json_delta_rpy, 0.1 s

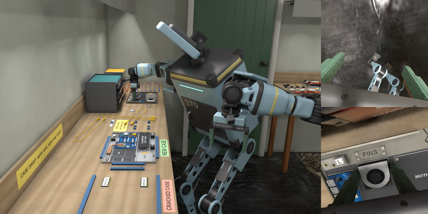R -17 -858 22, 0 0 -100, -59 -81 0, 58. L 334 389 153, 0 0 -100, 47 -88 0, 110. Base. Camera 1128 1029 591, -57 -77 -28, -80 59 1

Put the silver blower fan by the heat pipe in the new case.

{"right": {"position": {"x": 0.0, "y": 0.1, "z": -0.5}, "grip": 0.43}}
